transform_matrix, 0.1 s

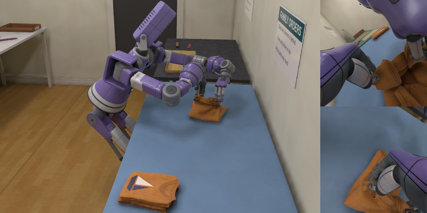R 443 32 916, -1 -37 -93, 0 93 -37, 1, tips 13 41 123, 21 56 125, 4 58 125, -13 52 122. L 567 32 915, 0 -35 -94, 0 94 -35, 0, tips 17 -43 122, 19 -60 126, 4 -56 125, -13 -51 122. Base. Camera 913 -1797 1720, -33 85 -42, 93 36 0
right matrix: -1.000 0.003 -0.006 0.443 0.005 0.928 -0.373 0.032 0.005 -0.373 -0.928 0.916; gripper: 0.001; thumb: 0.013 0.041 0.123; index: 0.021 0.056 0.125; middle: 0.004 0.058 0.125; ring: -0.013 0.052 0.122
left matrix: -1.000 0.003 0.001 0.567 0.002 0.937 -0.350 0.032 -0.002 -0.350 -0.937 0.915; gripper: 0.000; thumb: 0.017 -0.043 0.122; index: 0.019 -0.060 0.126; middle: 0.004 -0.056 0.125; ring: -0.013 -0.051 0.122
base: 0.000 0.000 0.000

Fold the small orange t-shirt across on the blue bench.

right matrix: -1.000 -0.005 -0.002 0.445 -0.004 0.908 -0.418 0.048 0.004 -0.418 -0.908 0.906; gripper: 0.000; thumb: 0.020 0.078 0.101; index: 0.019 0.033 0.114; middle: 0.005 0.043 0.118; ring: -0.012 0.051 0.121
left matrix: -1.000 0.003 0.001 0.570 0.002 0.923 -0.385 0.047 -0.002 -0.385 -0.923 0.904; thumb: 0.021 -0.078 0.101; index: 0.020 -0.033 0.113; middle: 0.005 -0.044 0.119
